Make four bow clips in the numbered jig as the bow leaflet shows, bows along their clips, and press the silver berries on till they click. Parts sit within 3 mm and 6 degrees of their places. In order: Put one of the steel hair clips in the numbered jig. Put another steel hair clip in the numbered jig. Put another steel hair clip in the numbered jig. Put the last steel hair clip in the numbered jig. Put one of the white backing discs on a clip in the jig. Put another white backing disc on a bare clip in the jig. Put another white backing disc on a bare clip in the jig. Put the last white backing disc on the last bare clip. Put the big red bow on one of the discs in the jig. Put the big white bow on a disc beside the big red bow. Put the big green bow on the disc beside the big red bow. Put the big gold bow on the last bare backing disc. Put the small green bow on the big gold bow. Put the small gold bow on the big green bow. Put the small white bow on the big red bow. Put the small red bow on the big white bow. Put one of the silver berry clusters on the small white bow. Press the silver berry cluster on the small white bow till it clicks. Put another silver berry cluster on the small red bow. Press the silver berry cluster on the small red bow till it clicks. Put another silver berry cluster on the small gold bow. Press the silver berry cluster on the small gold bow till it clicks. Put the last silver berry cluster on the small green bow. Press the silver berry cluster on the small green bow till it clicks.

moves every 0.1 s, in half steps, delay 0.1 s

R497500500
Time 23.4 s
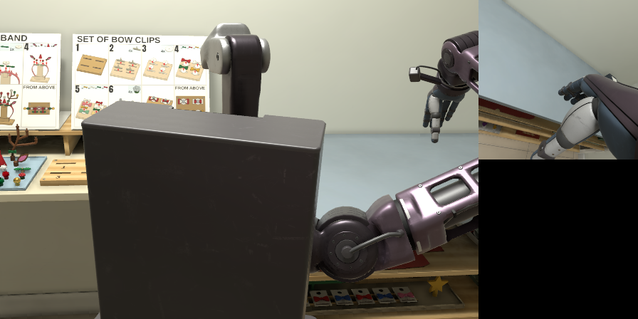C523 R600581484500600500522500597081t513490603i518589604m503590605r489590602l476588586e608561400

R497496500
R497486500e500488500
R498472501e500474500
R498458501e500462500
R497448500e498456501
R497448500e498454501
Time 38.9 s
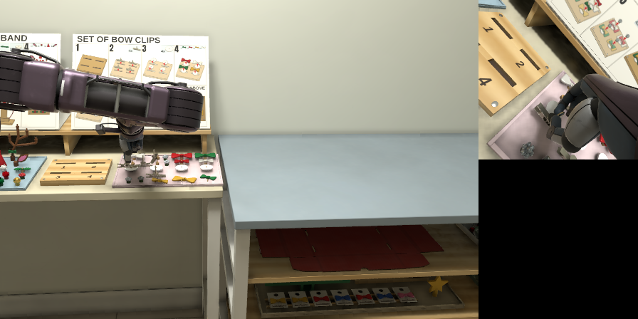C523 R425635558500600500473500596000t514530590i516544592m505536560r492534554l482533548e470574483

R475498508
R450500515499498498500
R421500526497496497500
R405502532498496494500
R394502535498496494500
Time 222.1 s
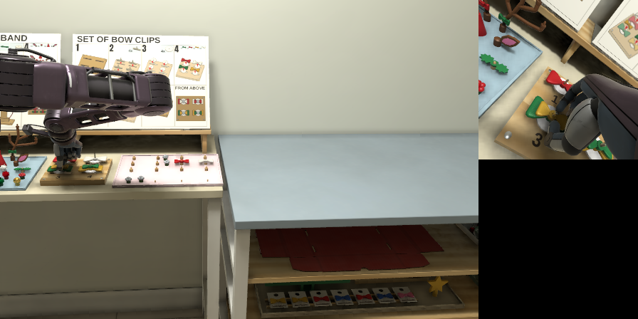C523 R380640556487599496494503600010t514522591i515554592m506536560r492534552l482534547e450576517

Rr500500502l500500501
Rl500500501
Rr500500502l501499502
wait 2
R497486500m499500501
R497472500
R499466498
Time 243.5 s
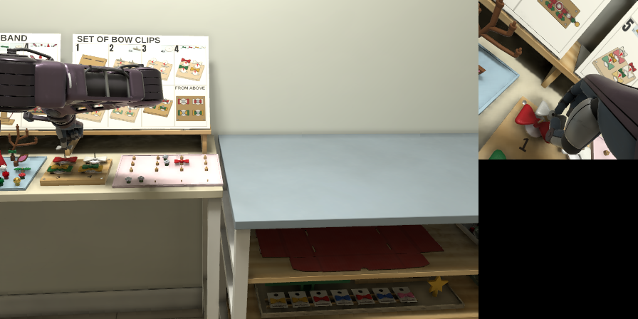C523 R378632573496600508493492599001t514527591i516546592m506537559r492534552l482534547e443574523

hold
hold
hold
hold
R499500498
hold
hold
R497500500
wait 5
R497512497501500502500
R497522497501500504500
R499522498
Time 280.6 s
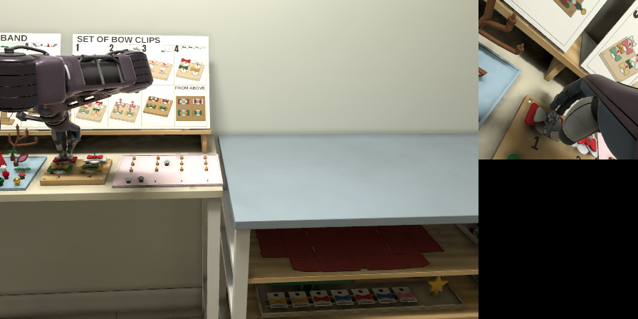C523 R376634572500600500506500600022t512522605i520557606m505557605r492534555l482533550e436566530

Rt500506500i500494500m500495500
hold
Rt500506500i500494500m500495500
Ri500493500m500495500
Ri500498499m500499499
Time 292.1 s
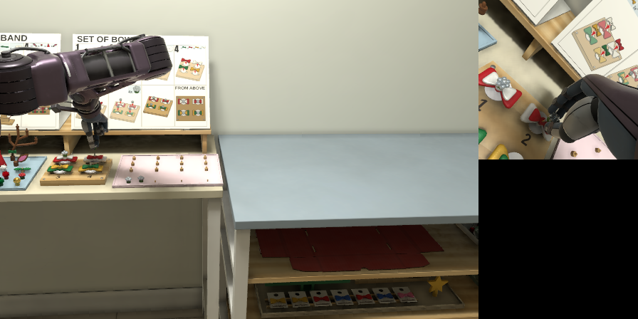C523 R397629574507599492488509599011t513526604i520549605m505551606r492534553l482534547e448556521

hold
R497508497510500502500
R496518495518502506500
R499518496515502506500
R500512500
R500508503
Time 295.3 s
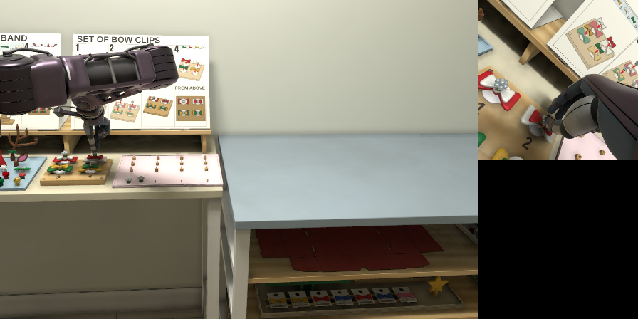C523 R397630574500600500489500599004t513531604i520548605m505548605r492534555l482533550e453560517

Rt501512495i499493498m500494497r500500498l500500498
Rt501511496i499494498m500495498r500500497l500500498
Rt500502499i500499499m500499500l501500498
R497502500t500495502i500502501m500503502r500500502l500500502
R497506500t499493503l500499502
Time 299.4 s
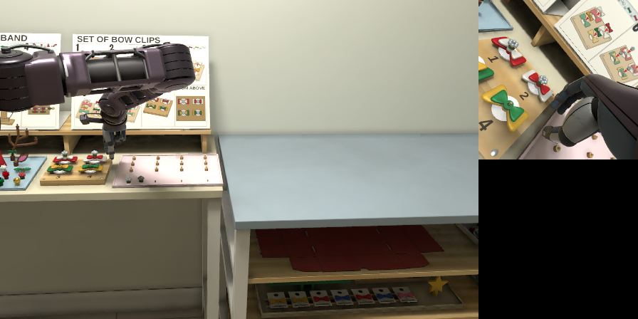C523 R415632562500600499462501592026t512520604i520558605m505559606r492534555l482533550e466555498

R568514454500462500500e519474451
R567514455500468500500e518490449
R561510460500474500500e520512442
R545510466500480500500e518534444
R529506476500486500500e513530459
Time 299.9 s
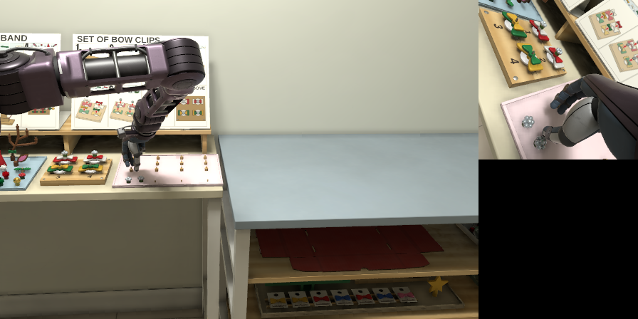C523 R432636552500600500438500579026t512520604i520558605m505559606r492533555l482533550e471555484

R514504489e507520476
Re501506494
R497500500
hold
hold
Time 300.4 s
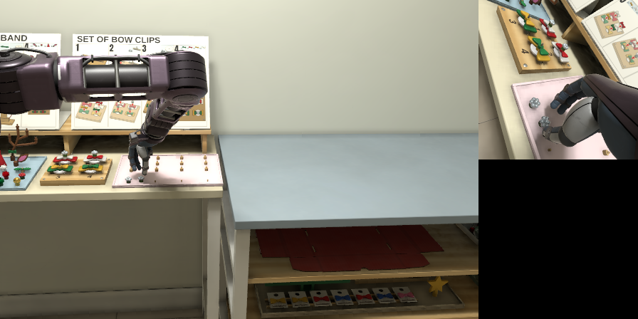C523 R435636550500600500435500576026t512520604i520558605m505559606r492533555l482533550e472557482

R497510500500498500500
R497522500
R497526500e498522501
R500520500e501522494
R499514498e501520494
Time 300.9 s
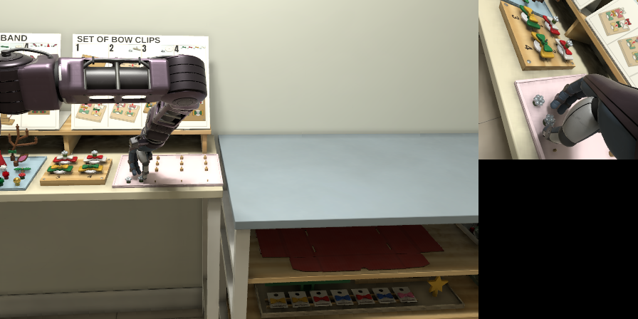C523 R435641550500600500434500575026t512520604i520558605m505559606r492533555l482533550e471560482

R497510500e501514494
R497508500e500510497
hold
hold
hold
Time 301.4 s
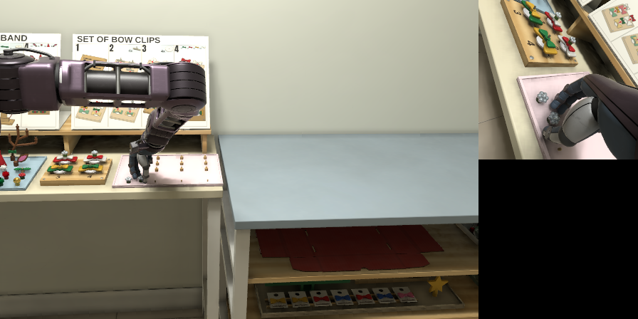C523 R435642549500600500434500576026t512520604i520558605m505559606r492533555l482533550e471562482

hold
Rt500505500i500495500m500494500
hold
Rt500505500i500495500m500494500
Rt500504500i500495500m500494500
Rt500504500i500495500m500494500
Rt500501500i500494500m500498499
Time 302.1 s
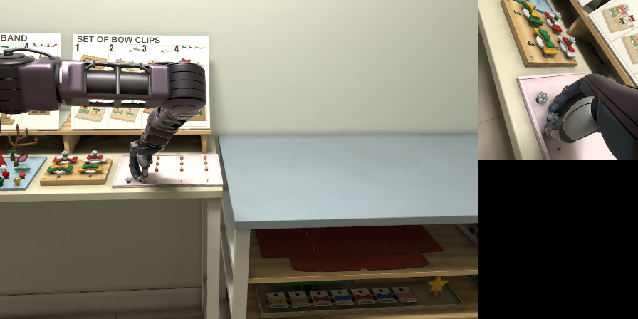C523 R435642549500600500434500576014t513525605i520551606m505551606r492533555l482533550e471562482

Rt500499500i500494500
Rt500505498i500498499m500496498
R497494500t500507498r500501498l500500498
R497484500r500500498
R497472500r500500498
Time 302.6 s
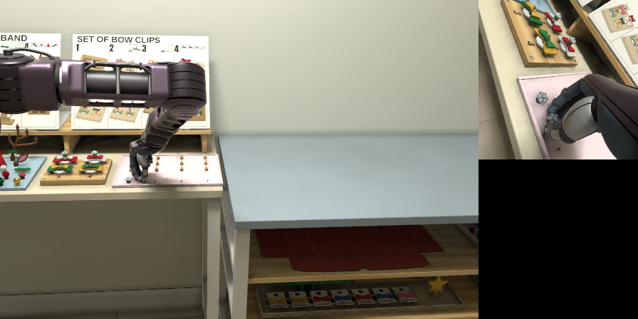C523 R435642550500600500434500575012t513525604i520549605m505550605r492534554l482533549e472562482

R497468500r500500498l500501499
R497474500l500501499
hold
R499496498
hold
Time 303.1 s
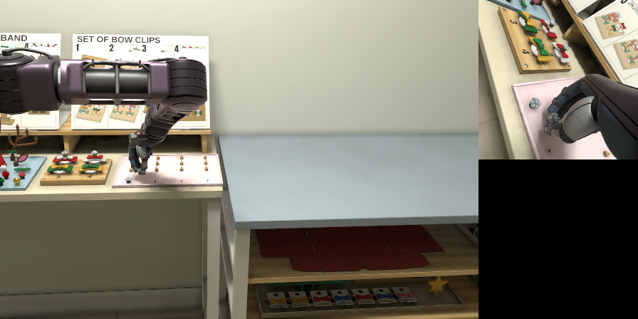C523 R435636549500600500434500576011t513525604i520549605m505550605r492534552l482534547e472560480

hold
R477496503
R453492505497498500500
R424488508497496500500
R407486509497496500500
R395484511496496501500
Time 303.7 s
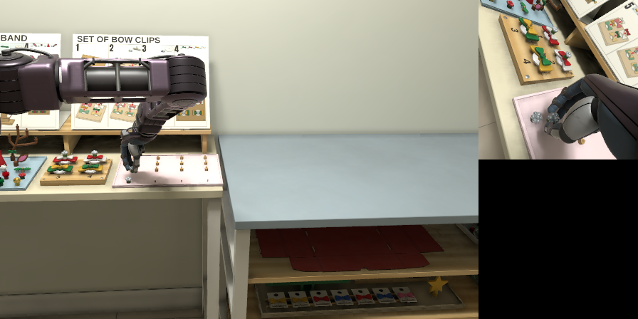C523 R425635551500600499433501574011t513525604i520549605m505550605r492534552l482534547e470558487

R392484511494494499500
R392484511494494499500
R395484511496494501500
R395484511496494501500
R397484510496494501500
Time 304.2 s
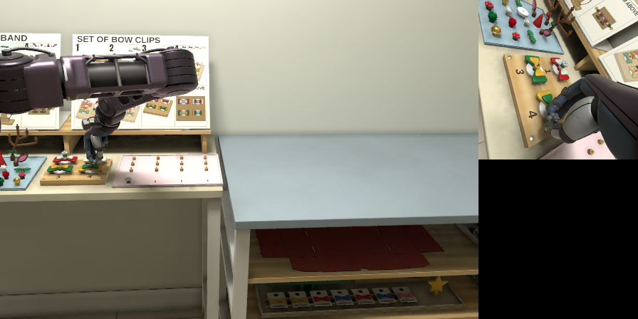C523 R399631553501600494430504571011t513525604i520549605m505550605r492534552l482534547e462559504

R405486508496496501500
R418490508
R440496506497498500500
R458500503
R478502502
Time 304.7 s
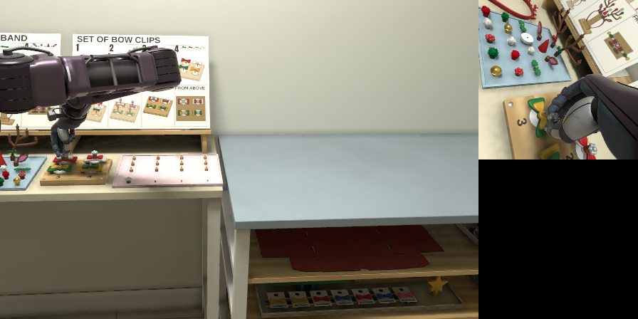C523 R380629555501600491428507569011t513525604i520549605m505550605r492534552l482534547e453561517

hold
hold
Rt501506499i499498499m500497500
hold
hold
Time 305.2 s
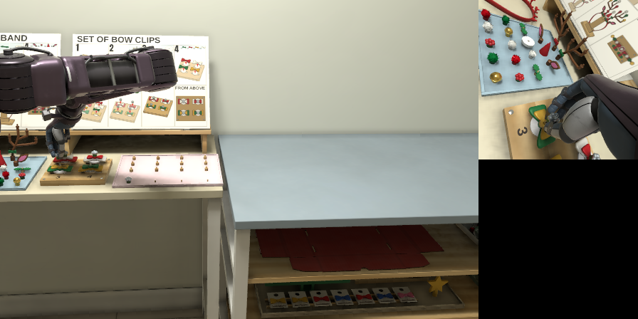C523 R378629555501600491428507569011t513526605i520549605m505550606r492534552l482534547e452562517

hold
hold
hold
R497508497509498495500
R497516497515496490500
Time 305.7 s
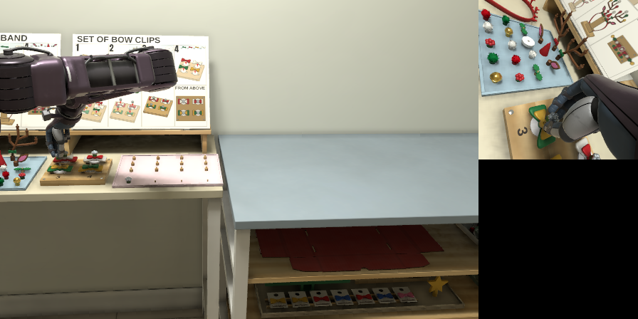C523 R378629555501600492427506568011t514526605i520549605m505550606r492534552l482534547e452562517

R497518497514496491500
R497512500
R497508503
R497506503
R497506503t499505499
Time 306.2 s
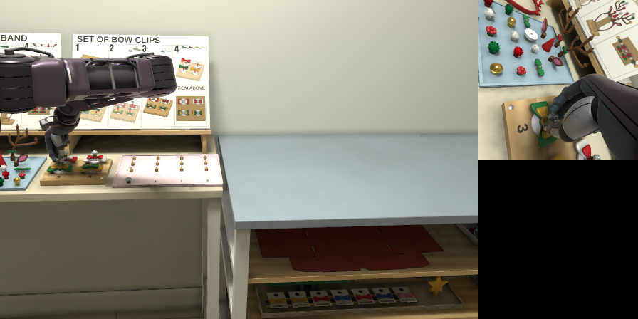C523 R378633555505600498426505568011t514526605i520549605m505550606r492534552l482534547e452565517

R497504500
R499502498
hold
hold
hold
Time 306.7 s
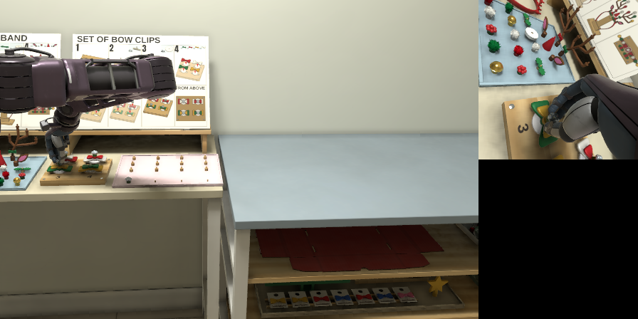C523 R378633555505600498426505568011t513525605i520549605m505550606r492534552l482534547e452566517

R497502500t500503499i500499500m500498499
Rt501500500i500499500m500499500
Rt500498500i500502500m500502500
Rt500496500i500505500m500505500
R499492498501500502500t499495500i500507500m500509499r500500501l500500501
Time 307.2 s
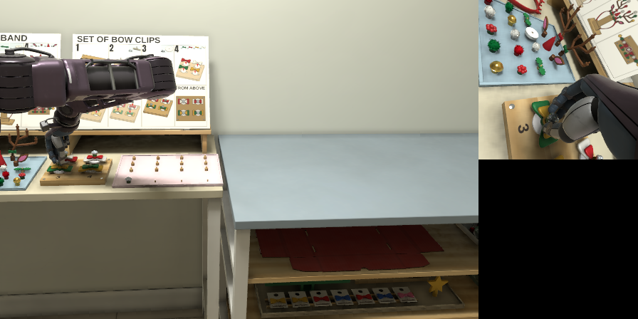C523 R378634555505600498426505568016t513523605i520551605m505552606r492534552l482534547e452566517

R500484497501500504500t499498500i500505500m500506499r500500502
R500480497504500507500m500503499
R502482499504500507500t500501500r500500502l500500501
Rm500499500l500500501
R499494498
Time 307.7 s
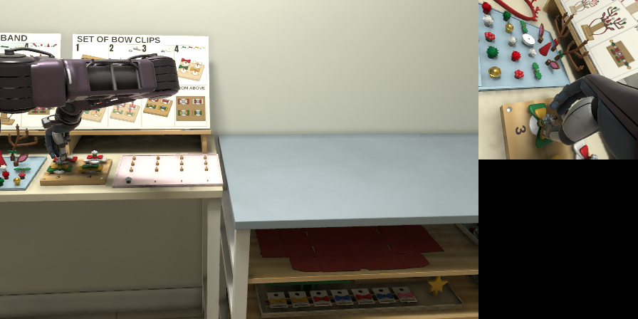C523 R379630555500600500426500568023t513521605i520556605m505557605r492534555l482534549e454565515

hold
Rr500500501l500499501
hold
Rt500506500i500496500m500495500
hold
Rt500507500i500495500m500494500
Rt500506500i500495500m500494500
